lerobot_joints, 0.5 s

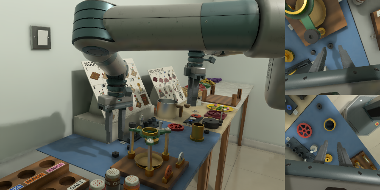R joints 80 52 -87 138 83 -92 49, 415 -222 190, 0 0 -100, -61 79 0, 32. L joints 89 24 -111 94 -93 69 -130, 612 101 88, 0 0 -100, 36 93 0, 42. Torso joints 776. Base. Camera 151 808 449, 44 -87 -22, -89 -46 5
{"right_j1.pos": 80.4, "right_j2.pos": 51.5, "right_j3.pos": -86.6, "right_j4.pos": 138.5, "right_j5.pos": 83.0, "right_j6.pos": -91.9, "right_j7.pos": 48.9, "right_grip.pos": 25, "left_j1.pos": 88.9, "left_j2.pos": 23.9, "left_j3.pos": -110.8, "left_j4.pos": 93.9, "left_j5.pos": -92.7, "left_j6.pos": 69.0, "left_j7.pos": -130.2, "left_grip.pos": 33, "t1.pos": 776.4, "forward.pos": 0.0, "left.pos": 0.0, "turn_left.pos": 0.0}

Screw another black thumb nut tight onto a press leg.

{"right_j1.pos": 80.2, "right_j2.pos": 51.6, "right_j3.pos": -86.8, "right_j4.pos": 138.4, "right_j5.pos": 82.6, "right_j6.pos": -91.7, "right_j7.pos": 48.8, "right_grip.pos": 25, "left_j1.pos": 85.6, "left_j2.pos": 21.4, "left_j3.pos": -111.8, "left_j4.pos": 90.0, "left_j5.pos": -94.7, "left_j6.pos": 66.8, "left_j7.pos": -121.9, "left_grip.pos": 33, "t1.pos": 778.4, "forward.pos": -0.1, "left.pos": 0.1, "turn_left.pos": 0.0}
